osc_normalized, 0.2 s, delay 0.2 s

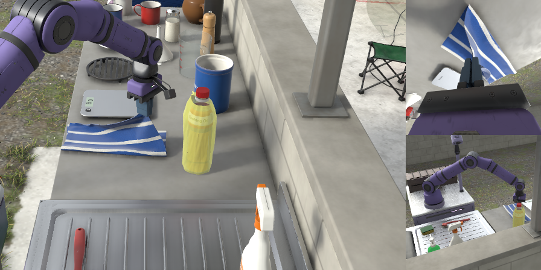R 690 548 112, 0 0 -100, -60 -80 0, 2. Camera 683 -922 977, 10 84 -54, 99 -8 7

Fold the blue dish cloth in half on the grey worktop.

[0.043, 0.068, -0.050, 0.005, -0.005, -0.082, 1.00]
